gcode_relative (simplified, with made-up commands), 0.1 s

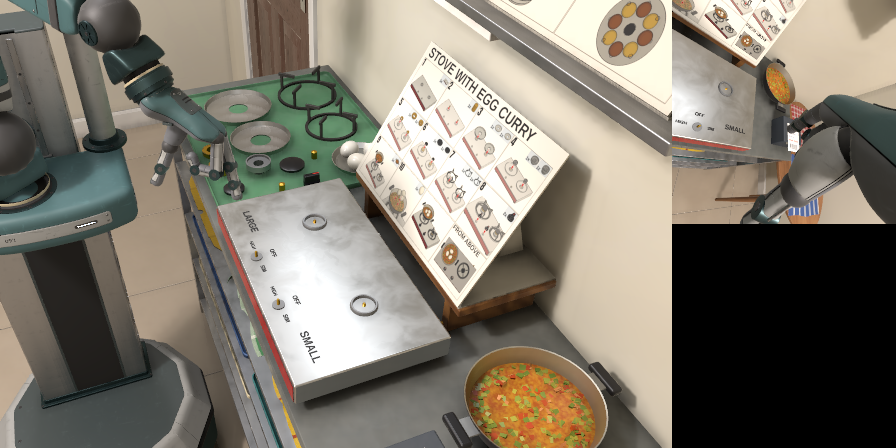R 449 280 339, 18 -18 -97, 57 82 -4, 72, tips 15 -12 123, 15 105 124, 6 43 75. Base. Camera 1222 179 887, -72 29 -63, 37 93 0

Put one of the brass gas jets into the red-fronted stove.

G91 G1 X-10.6 Y6.1 Z-8.1 A0.0 B0.0 C1.5 S71.4
